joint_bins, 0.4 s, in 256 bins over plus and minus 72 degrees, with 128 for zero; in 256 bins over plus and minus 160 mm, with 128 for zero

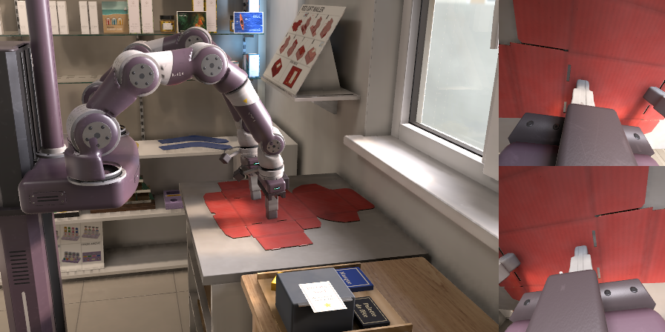R joints -13 41 32 74 15 28 -5, 507 -56 16, 7 14 -99, 10 -99 -13, 0. L joints -10 45 18 92 19 20 -3, 493 90 16, 9 -13 -99, 8 -99 14, 0. Torso joints 687. Base. Camera 177 -1361 598, 19 93 -31, 98 -20 1

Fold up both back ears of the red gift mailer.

130 120 134 137 134 121 125 1 125 125 130 131 132 126 121 0 128 128 128 128
